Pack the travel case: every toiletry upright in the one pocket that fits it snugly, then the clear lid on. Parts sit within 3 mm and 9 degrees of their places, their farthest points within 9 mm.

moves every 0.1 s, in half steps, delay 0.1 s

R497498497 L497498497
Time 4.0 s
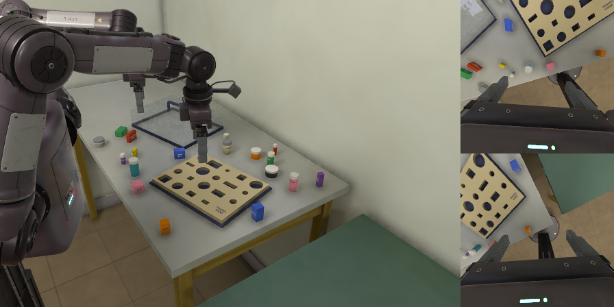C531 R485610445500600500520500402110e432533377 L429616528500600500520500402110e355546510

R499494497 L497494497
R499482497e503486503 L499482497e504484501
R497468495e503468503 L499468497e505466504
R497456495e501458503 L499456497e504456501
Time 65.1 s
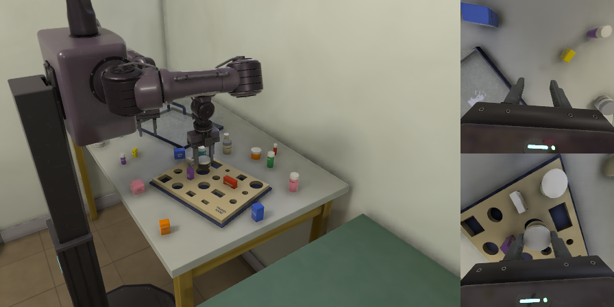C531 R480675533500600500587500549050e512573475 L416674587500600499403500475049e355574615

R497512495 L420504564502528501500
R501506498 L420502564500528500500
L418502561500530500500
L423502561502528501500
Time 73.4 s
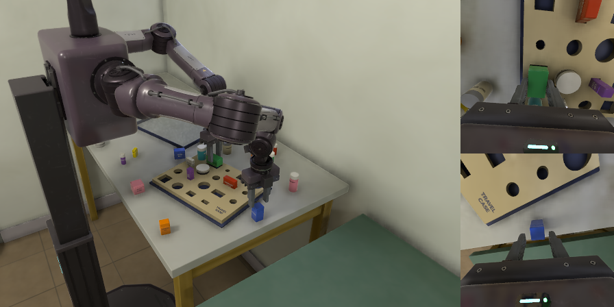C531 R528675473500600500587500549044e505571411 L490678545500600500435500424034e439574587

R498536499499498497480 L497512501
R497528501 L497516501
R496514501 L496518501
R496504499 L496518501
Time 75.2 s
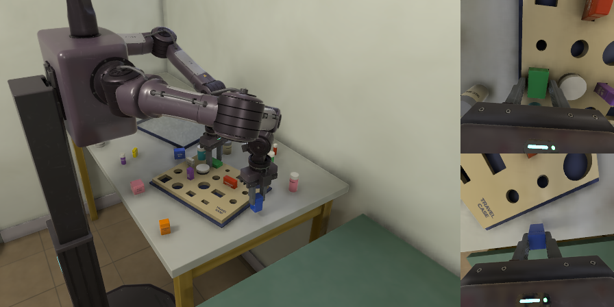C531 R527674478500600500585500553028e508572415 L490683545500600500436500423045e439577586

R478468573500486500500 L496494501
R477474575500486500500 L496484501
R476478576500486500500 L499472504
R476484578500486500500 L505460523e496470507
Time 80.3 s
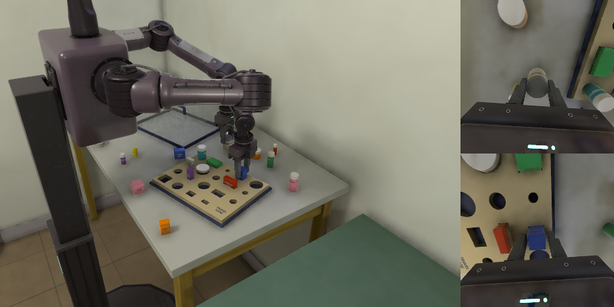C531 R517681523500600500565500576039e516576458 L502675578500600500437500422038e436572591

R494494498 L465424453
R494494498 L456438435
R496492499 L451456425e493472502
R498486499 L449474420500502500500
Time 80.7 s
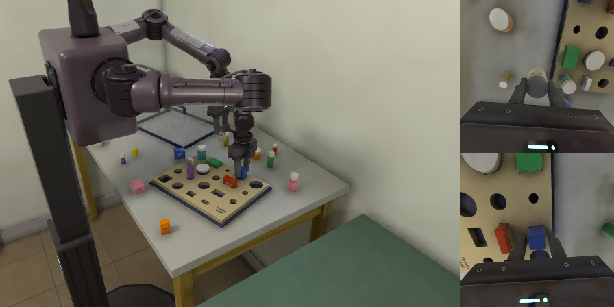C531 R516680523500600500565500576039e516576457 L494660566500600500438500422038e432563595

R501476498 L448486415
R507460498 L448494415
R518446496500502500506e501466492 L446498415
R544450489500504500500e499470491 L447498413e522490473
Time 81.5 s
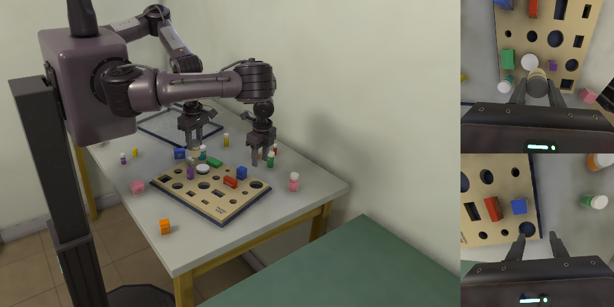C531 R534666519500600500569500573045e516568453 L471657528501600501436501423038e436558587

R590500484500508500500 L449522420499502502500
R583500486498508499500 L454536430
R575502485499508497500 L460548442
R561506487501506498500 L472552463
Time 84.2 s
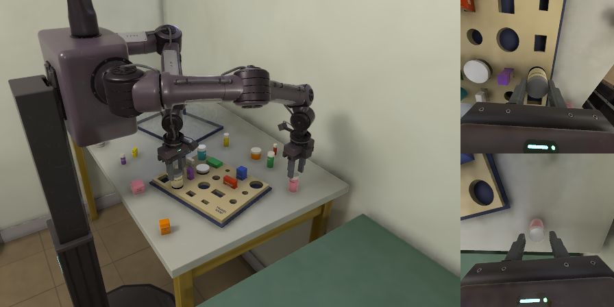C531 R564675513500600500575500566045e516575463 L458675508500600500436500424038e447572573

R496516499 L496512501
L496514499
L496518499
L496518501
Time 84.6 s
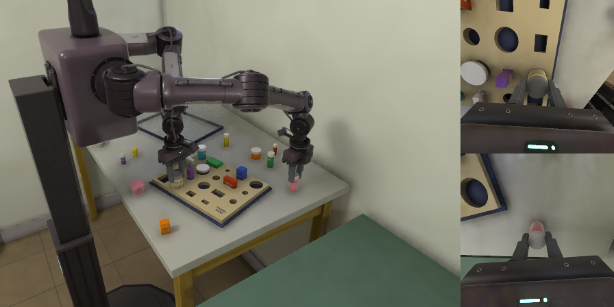C531 R564679513500600500575500566030e515578464 L458678508500600500436500424038e447574572

L496516501
hold
hold
hold
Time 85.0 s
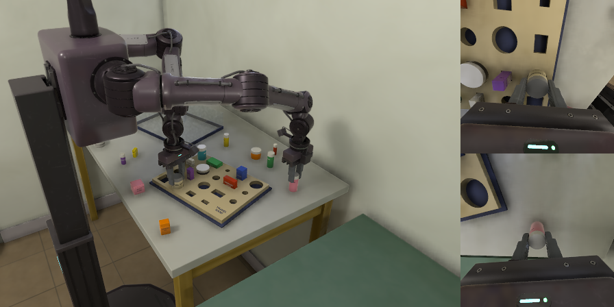C531 R563679513500600500575500566029e515578464 L458680508500600500436500424038e447576572

R496486499 L496508501500500500511
R496470501 L496506501
R494446500e499468496 L496504501
R485430501500502500500e502458488 L496502501
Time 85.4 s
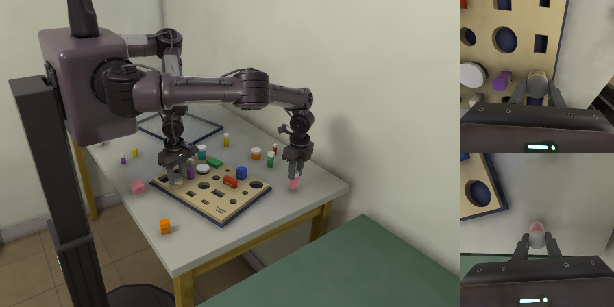C531 R563675513500600500575500566029e516576463 L458680508500600500435500424038e447576572

R463424504e501456477
R436430508499504502500 L496496501
R415450514 L497494501
R402478516500504500500 L497494501
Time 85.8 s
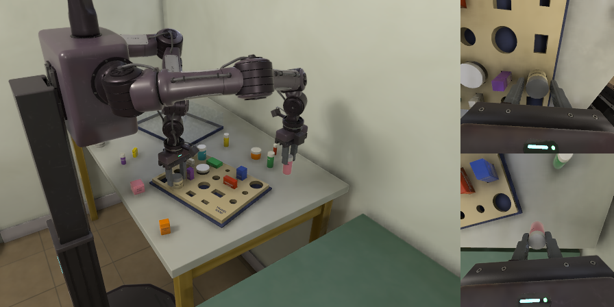C531 R554660515500600500576500564029e516566456 L458680508500600500436500424049e447576572

R398492516500506500500 L497484501
R399496519499506502500e498484499 L497470503
R397498518499506502500e497482508 L497448516500502500500
R395498518500506500500e499494510 L493432534500504500512
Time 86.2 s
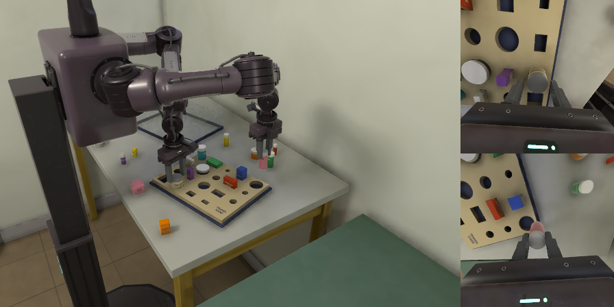C531 R532658519500600500579500561029e516563451 L458675509500600500435500424049e447574573

R396498516500506500500 L488436561500508500500
R397498518500506500500e498494525 L486450586500510500500
R397500518499506502500e494482536 L481468601500512500500
R397498518499504502500 L477482606500512500500
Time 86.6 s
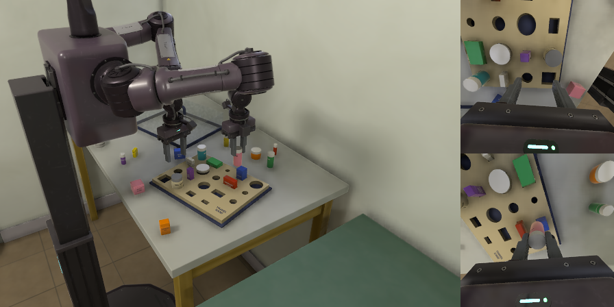C531 R509658523501600500582499558029e516562454 L456662524500600500431500428061e439564586

R397498518500504500500 L473490605500512500500
R398498516500506500500 L468494601500514500500
R398498514500506500500e489492559 L463494599500514500500e404484561
R398498514500506500500e481480570 L455494597502512501500e398484552
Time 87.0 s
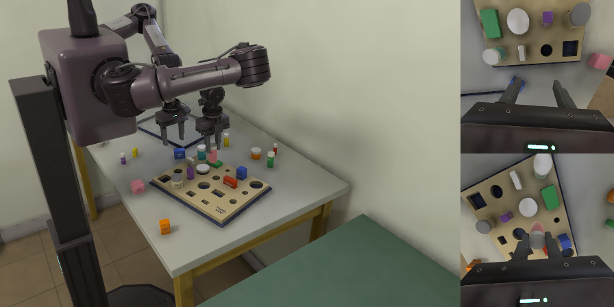C531 R487658527500600500584500554029e514561463 L450660548500600499423499436061e420560604

R398498514500506500500e478492571 L449494597503512499500e390492545
R400504515499506502500e476508570 L444496593501514498500e382500538
R409520514499504502500 L441496588500514500500e379504529
R423536510500504500500 L442500580502512501500
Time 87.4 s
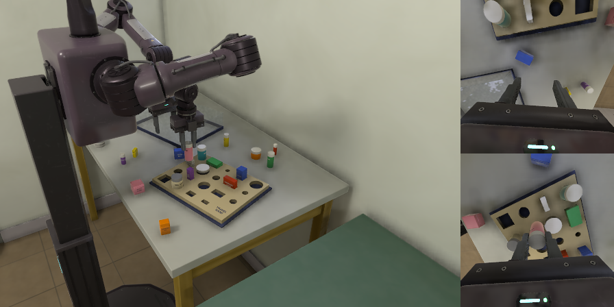C531 R465659531500600500586500551029e510559478 L439659569501600499417500444061e395557615

R452546505 L449504565502510501500
R479550499 L461508548502508501500
R495540496 L475510530
R502526494 L487512515501502503500
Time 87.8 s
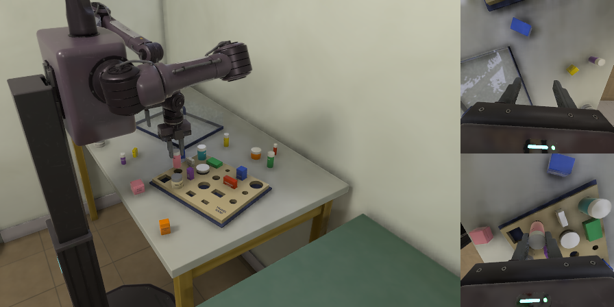C531 R455669532500600499587500549029e506567489 L429661583501600500414500450061e372561617

R501512496 L494508504
hold
R499498497
hold
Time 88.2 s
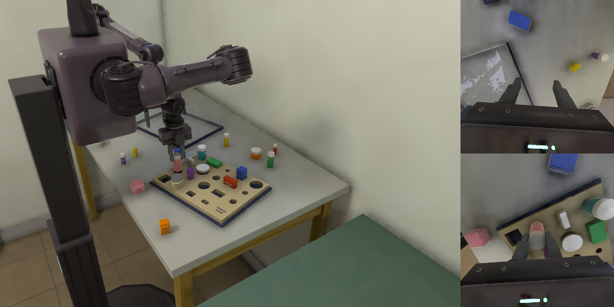C531 R456672532500600500587500549029e505569490 L428662585500600500413500450061e369562617

hold
hold
L502498494
R502500494 L504498493
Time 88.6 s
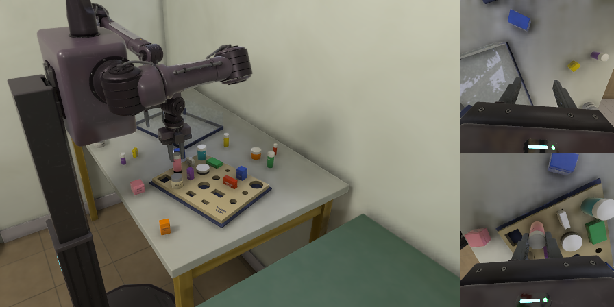C531 R456672532500600500587500549029e505569490 L428662585500600500413500450061e369562617

hold
hold
hold
hold
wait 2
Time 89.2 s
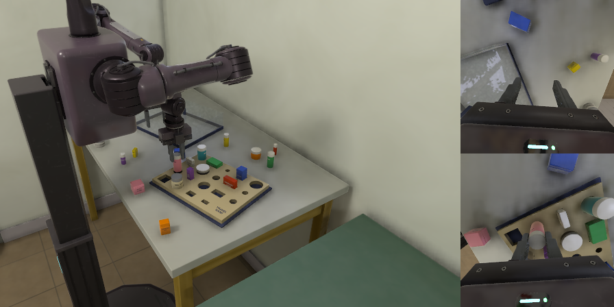C531 R456672532500600500587500549029e506569490 L428662584500600500413500450061e370562617

R502498494
R501498492
R501502492
R499506496
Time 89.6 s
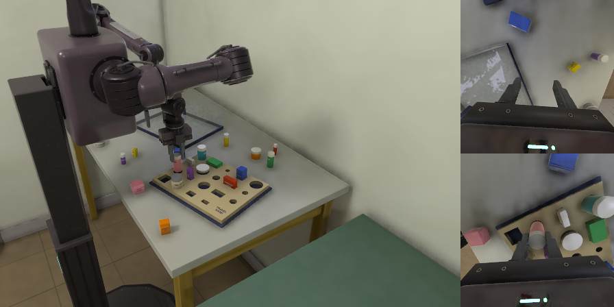C531 R456672531500600500587500549029e506569489 L428662584500600500413500450061e370562617

R499510497
R499512497
R499514497
R499518497
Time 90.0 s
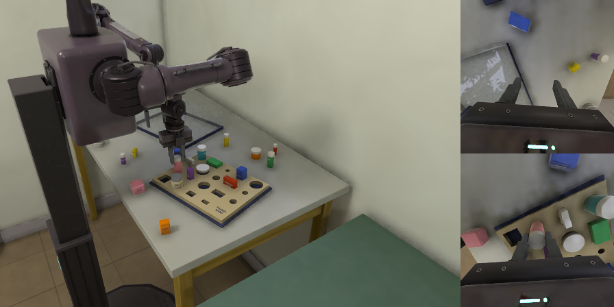C531 R456674531500600500587500549029e506570489 L428662584500600500413500450061e370562617

R499520497
R499518497
hold
hold
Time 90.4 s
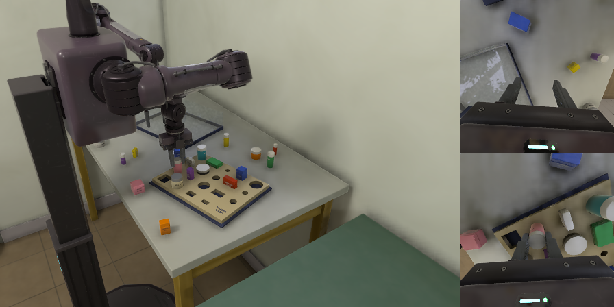C531 R456676531500600500587500549029e505572490 L428662584500600500413500450061e370562617

hold
R499510497500502500512 L497498503500502500500
R499506497 L494498506501504498500
L490498511501506498500
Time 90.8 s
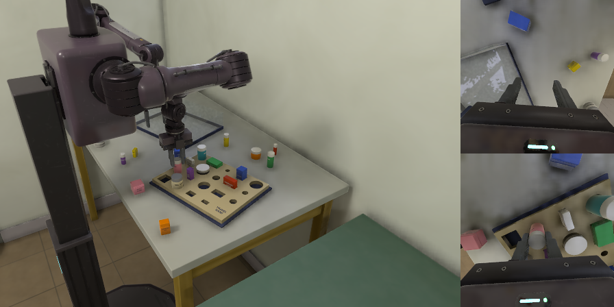C531 R456676531500600500587500549029e506572490 L428662585500600500413500451061e370562617

R499504497 L487498515500508500500
L488498511500506500500
R499494496 L492498506500504500500
hold
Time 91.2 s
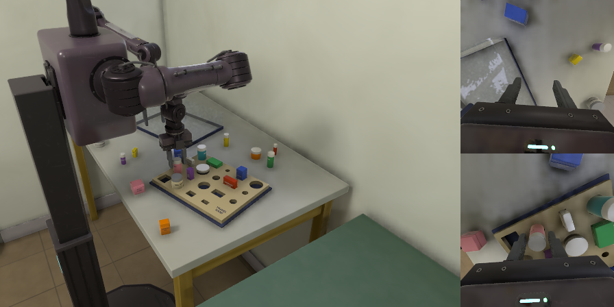C531 R456677531500600500587500549041e505573490 L425662588501600500411500455061e364564617

R501494496
R501488496
R501478498
R499462504500504500500e501470498
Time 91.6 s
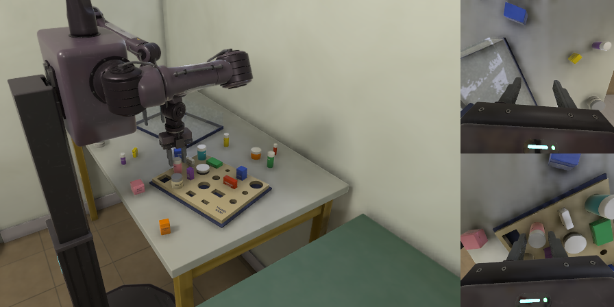C531 R456675531500600500587500549041e506572489 L425662588500600500410500456061e364564617

R497450509500510500492 L499498497
R497454516500518500500
R498468525500526500500
R499482527500528500500
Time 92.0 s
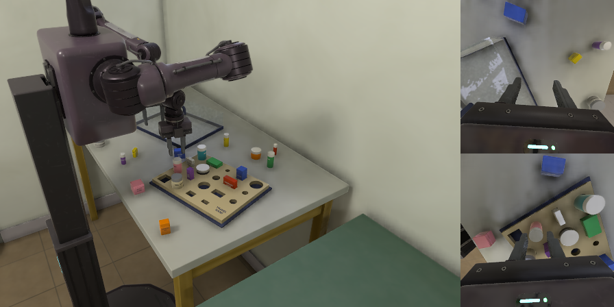C531 R456665535500600500592500539033e505566489 L425662588500600500410500456061e364564617

R498494525500526500500e491492514
R497500520502522501500e486486516
R499502515500518500500e489488513
R499504508500512500500e492496510
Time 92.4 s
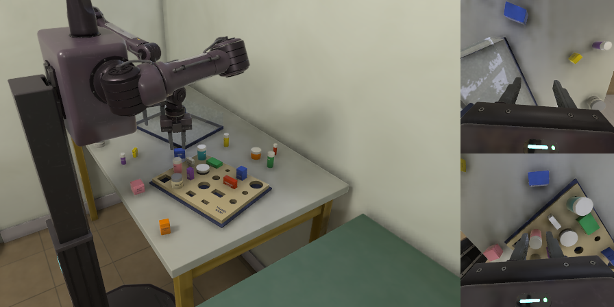C531 R456664540500600500598500521033e503564493 L425662589500600500410500456061e364564617

R499506504502506501500
hold
R501502496
R499500497500500500500
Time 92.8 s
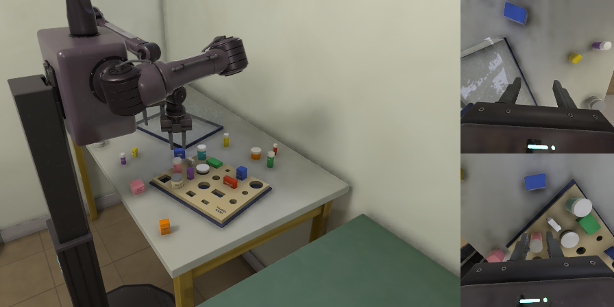C531 R456665542500600500599500517033e502564494 L425662588500600500410500456061e364564617

R499500497
hold
hold
hold
L499498497
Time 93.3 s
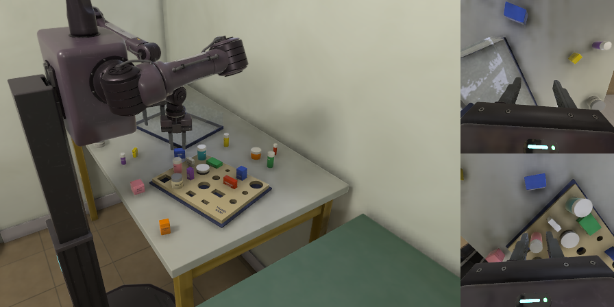C531 R456666542500600500599500517033e502564494 L425662588500600500410500456061e364564616

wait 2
B499500500
B494505505
B484514513
B473523522
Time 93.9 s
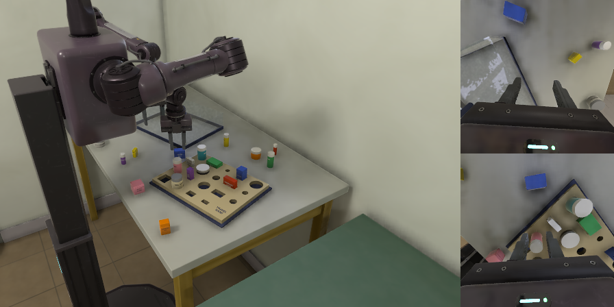C531 R455666542499600500598501517033e501564494 L424662589500600500411500455061e362564616

B464530530
B458535535
B456537536
L501500498 B457536534
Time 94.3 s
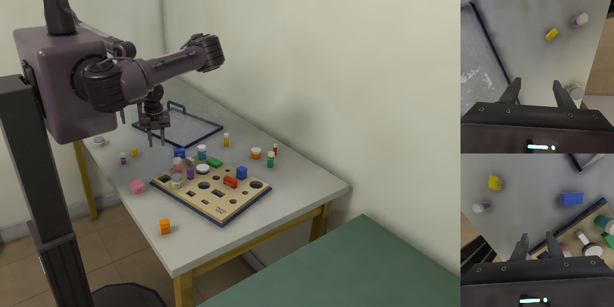C531 R430665548500600500597500526033e480564506 L395662592500600500415500448061e330564614

B462531531
B470524525
B481516516
B492507507
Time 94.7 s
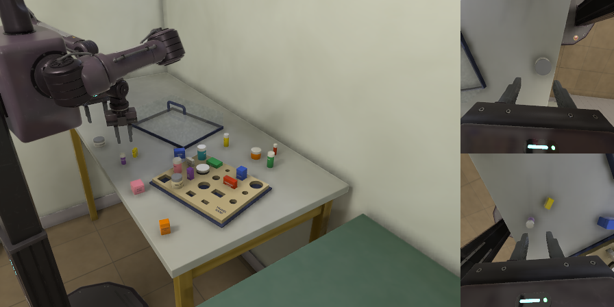C531 R401665553500600500594500535033e457564514 L362662593501600500420501440061e298564610

hold
hold
hold
hold
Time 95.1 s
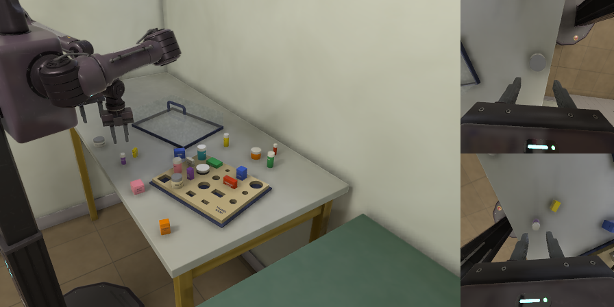C531 R399666554500600500593500536033e454564515 L360662593500600500421500439061e294564609

hold
hold
hold
hold
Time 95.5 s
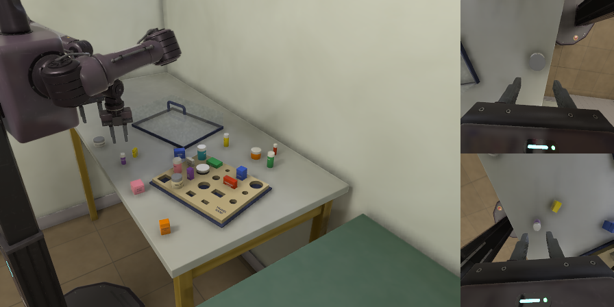C531 R398665554500600500593500536033e453564516 L358662593501600500421500439061e293564608

hold
R503510497
R499522496
R498534493
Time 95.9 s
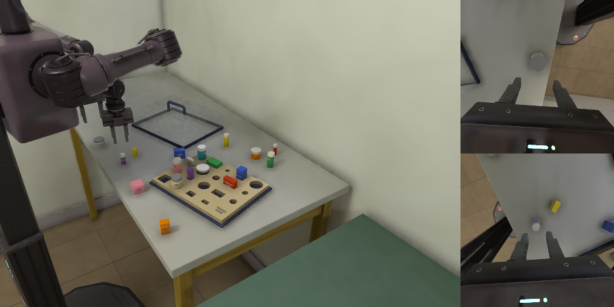C531 R399667554500600500593500536033e453565516 L360662593500600500421500439061e293564609

R500540494 L497498497
R502532494
R502522494
R501510496
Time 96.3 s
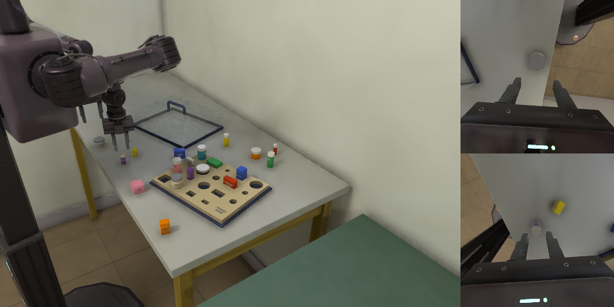C531 R399674553500600500593500536033e453570517 L359662593500600500421500439061e293564608

hold
hold
hold
hold
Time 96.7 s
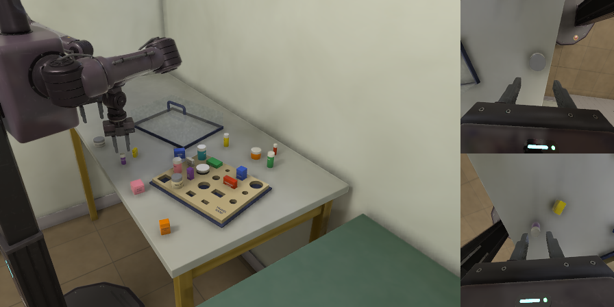C531 R399676553500600500593500536033e453571517 L359662593500600500421500439061e293564608

hold
R499498497
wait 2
R501500498
hold
R499500497
R497510497
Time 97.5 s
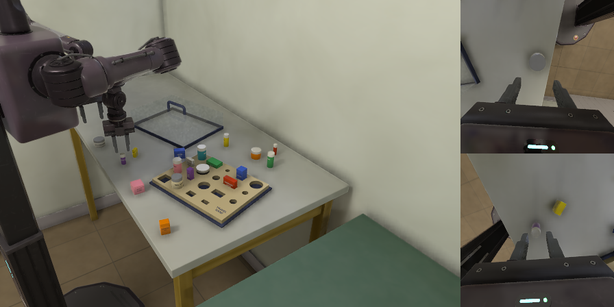C531 R399676553500600500593500536033e453571517 L359662593500600500421500439061e293564608

R497520497
R499530497
R501536498500500500481
R499530497e491514508
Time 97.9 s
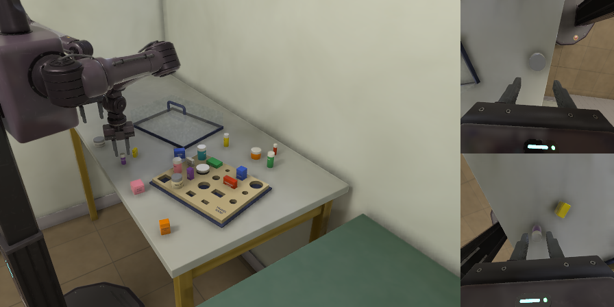C531 R398681553500600500593500536033e452574518 L359662593500600500421500439061e293564608

R501516498
hold
R499500496
hold
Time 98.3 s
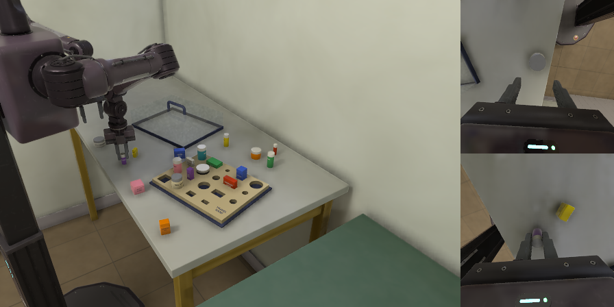C531 R398685553500600500593500536019e451576519 L359662593500600500421500439061e293564608

hold
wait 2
R501484496 L501504496
R503466497 L502510494502502501500
R511444493 L505516491502504501500e516516508
